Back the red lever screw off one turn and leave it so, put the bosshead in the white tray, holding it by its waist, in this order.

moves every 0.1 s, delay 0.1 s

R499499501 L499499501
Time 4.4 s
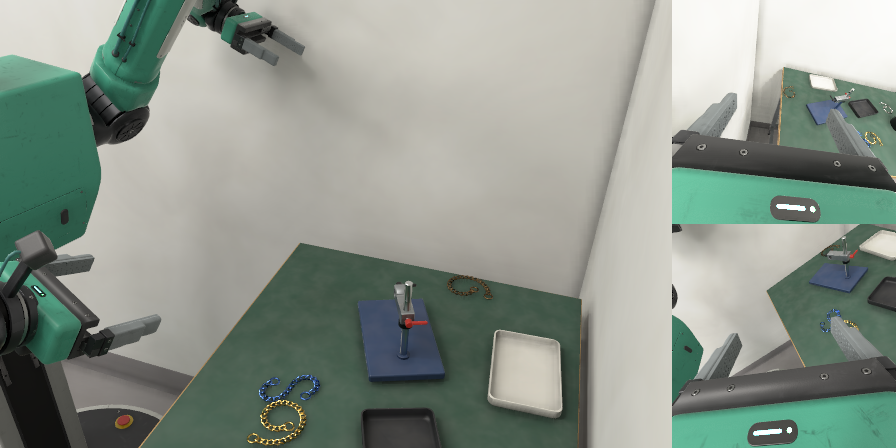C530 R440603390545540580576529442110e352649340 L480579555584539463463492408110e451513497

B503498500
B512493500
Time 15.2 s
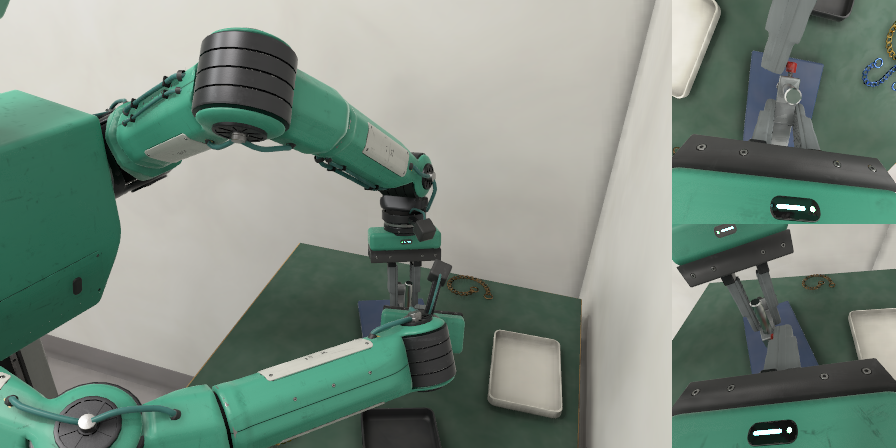C530 R535645434514543589599500485000e442617346 L530653445502596471400500493021e477546404

R481499501
R482502500
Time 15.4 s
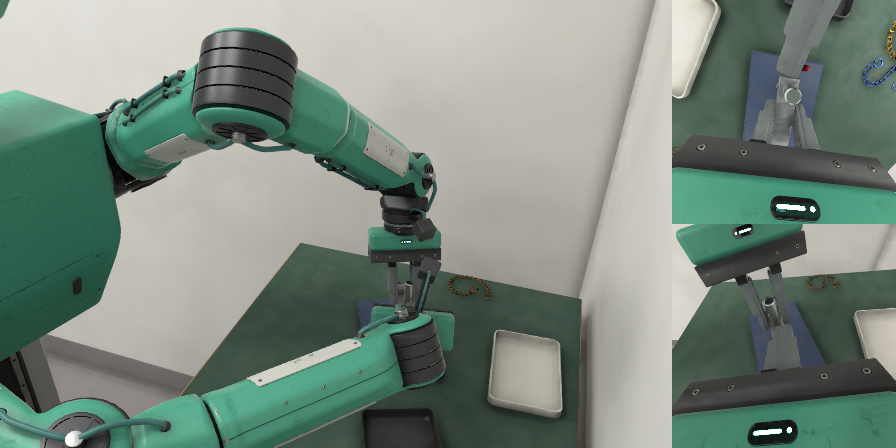C530 R531645434514543589599500485000e441618342 L530653445502596471400500493021e477546404

R484505499
R486507499
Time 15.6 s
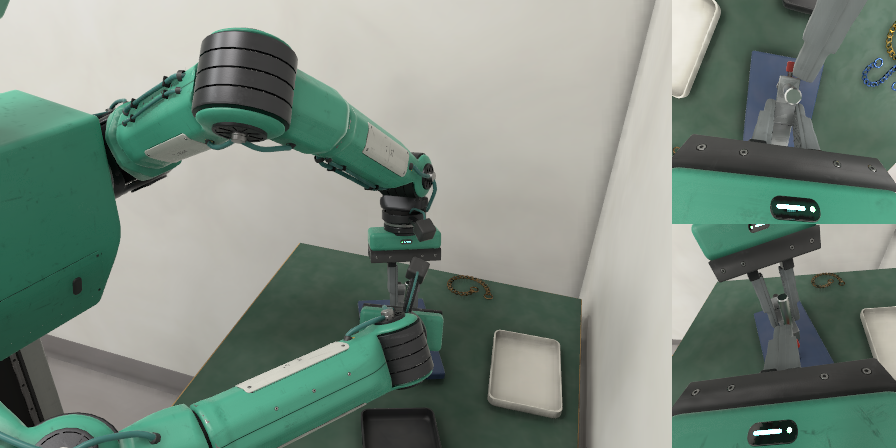C530 R527645435514543589599500485000e439619337 L530653445502596471400500493021e477546404

R489511498
R492514497
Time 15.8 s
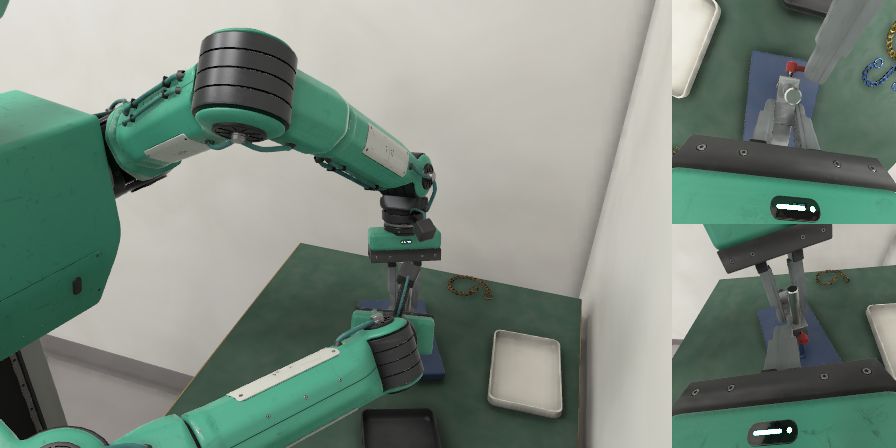C530 R525647434514543589599500485000e438620336 L530653445502596471400500493021e477546404

R496516497
R499516498
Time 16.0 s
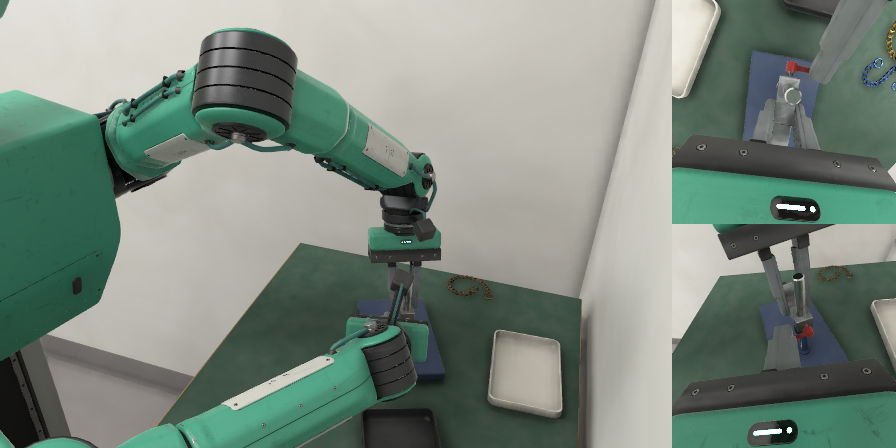C530 R523650434514542590599500485000e437622335 L530653445502596471400500493021e477546404

R503514500
R506511500
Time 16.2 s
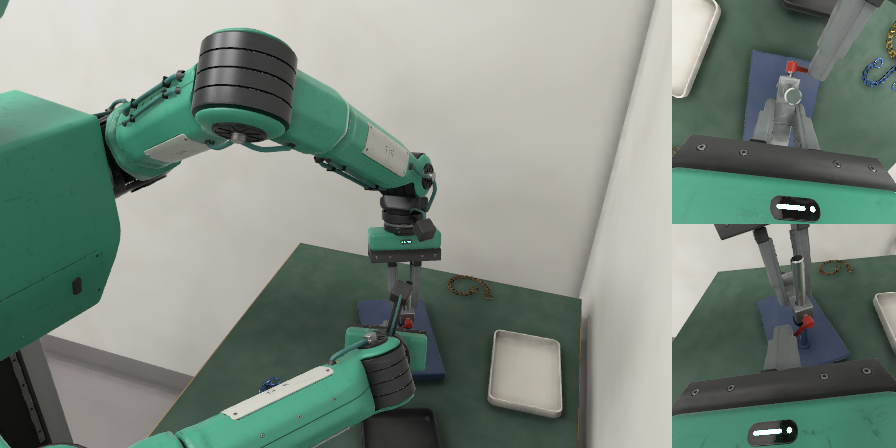C530 R523654433514542590599500485000e437624336 L530653445502596471400500493021e477546404

R509508499
R511506499
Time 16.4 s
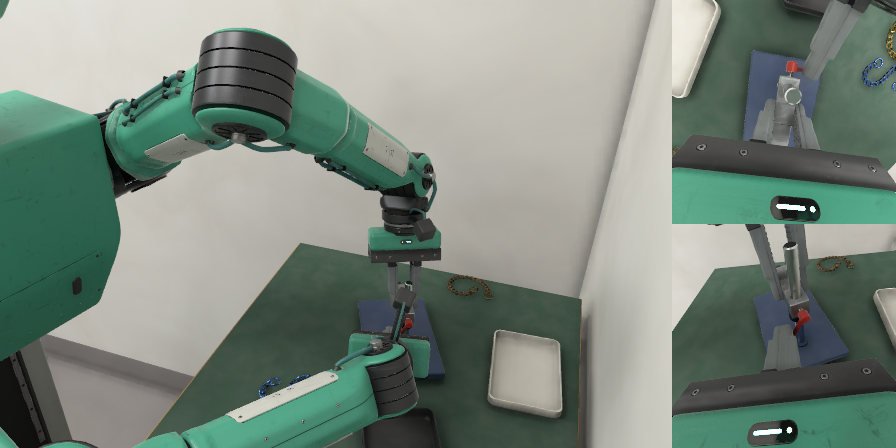C530 R526657433513542590599500485000e437626339 L530653445502596471400500493021e477546404

R513504500
R515502500
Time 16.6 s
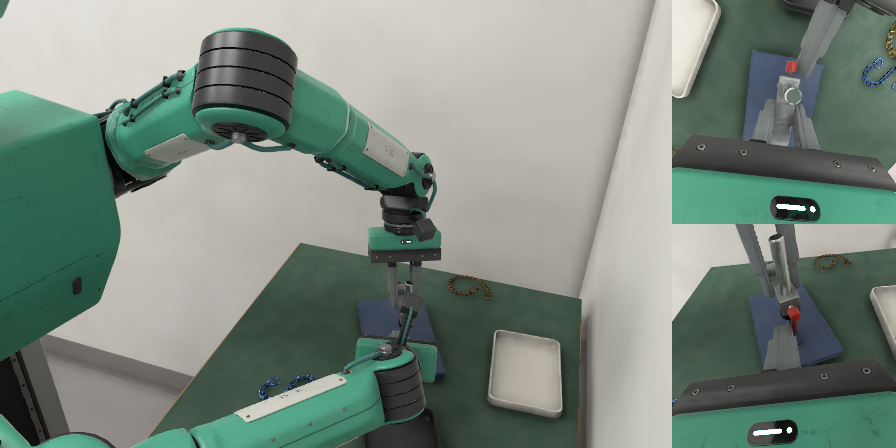C530 R528658433513542590599500485000e438626341 L530653445502596471400500493021e477546404

R515498500
R514495501
